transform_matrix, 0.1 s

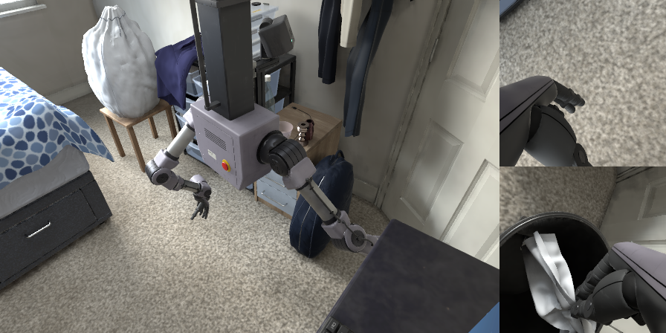R 373 -717 362, -2 -60 -80, 73 54 -42, 0, tips 14 39 126, 21 50 125, 5 49 127, -12 43 56, -28 40 51. L -66 323 268, -65 -13 -75, -72 -23 66, 96, tips 15 12 123, 26 -105 124, 5 -106 125, -16 -106 122, -40 -102 103. Base. Camera -550 -759 1579, 48 60 -64, 76 -65 -4
right matrix: -0.684 0.729 -0.022 0.373 0.593 0.538 -0.599 -0.717 -0.425 -0.422 -0.801 0.362; gripper: 0.000; thumb: 0.014 0.039 0.126; index: 0.021 0.050 0.125; middle: 0.005 0.049 0.127; ring: -0.012 0.043 0.056; little: -0.028 0.040 0.051
left matrix: 0.257 -0.715 -0.650 -0.066 -0.965 -0.226 -0.133 0.323 -0.052 0.661 -0.748 0.268; gripper: 0.096; thumb: 0.015 0.012 0.123; index: 0.026 -0.105 0.124; middle: 0.005 -0.106 0.125; ring: -0.016 -0.106 0.122; little: -0.040 -0.102 0.103
base: 0.000 0.000 0.000

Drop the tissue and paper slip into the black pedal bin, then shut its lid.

right matrix: -0.683 0.730 -0.022 0.373 0.594 0.538 -0.598 -0.717 -0.425 -0.422 -0.801 0.362; thumb: 0.017 0.061 0.118; index: 0.020 0.038 0.121; middle: 0.005 0.038 0.121; ring: -0.012 0.042 0.056; little: -0.027 0.040 0.051
left matrix: 0.257 -0.716 -0.650 -0.066 -0.965 -0.226 -0.133 0.324 -0.052 0.661 -0.749 0.268
